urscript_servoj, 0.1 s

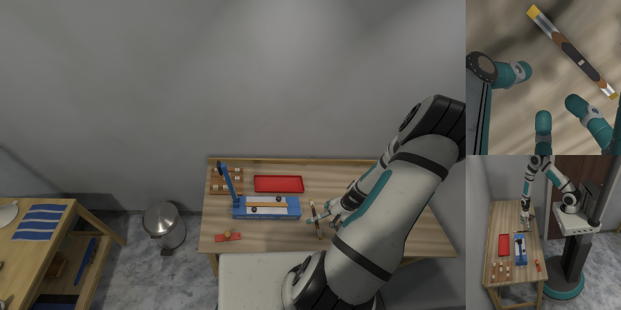R joints 41 48 120 7 11 -37, 375 -262 97, 2 2 -100, 98 -18 2, 46, tips 0 -31 146, 111 -36 131, 18 25 146, -18 25 146, -113 -37 129. Torso joints 863. Base. Camera 18 183 1004, 62 -1 -78, -2 -100 0
servoj([0.7098, 0.8372, 2.1022, 0.1223, 0.1984, -0.6454])
rq_move(181)
set_thumb([0.000, -0.031, 0.146])
set_index([0.111, -0.036, 0.131])
set_middle([0.018, 0.025, 0.146])
set_ring([-0.018, 0.025, 0.146])
set_little([-0.113, -0.037, 0.129])
set_torso([0.863])
set_base([0.000, 0.000, 0.0000])

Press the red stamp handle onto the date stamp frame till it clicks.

servoj([0.5922, 0.8076, 2.1899, 0.2217, 0.1159, -0.5600])
set_index([0.114, -0.037, 0.128])
set_base([0.000, 0.000, -0.0001])
